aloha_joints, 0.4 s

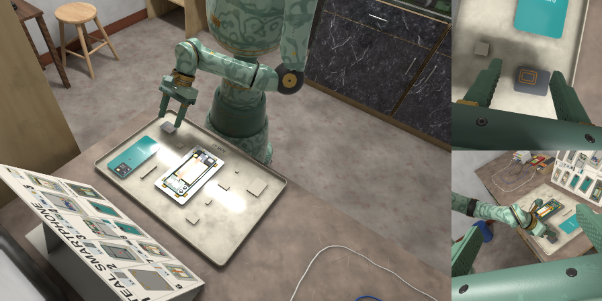R joints 50 45 -34 118 -88 70 -47, 405 -70 436, 4 95 -30, 99 -7 -10, 110. L joints 14 28 -39 111 35 -106 -82, 429 223 65, 46 20 -86, 38 -93 -1, 58. Torso joints 452. Camera 662 890 748, -36 -53 -77, -86 50 6
[0.247, 0.492, -0.682, 1.932, 0.619, -1.855, -1.432, 0.52, 0.877, 0.782, -0.591, 2.054, -1.537, 1.220, -0.826, 1.00, 0.452]

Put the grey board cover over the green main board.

[0.264, 0.455, -0.706, 1.887, 0.600, -1.838, -1.428, 0.52, 0.876, 0.782, -0.590, 2.054, -1.536, 1.220, -0.827, 1.00, 0.452]
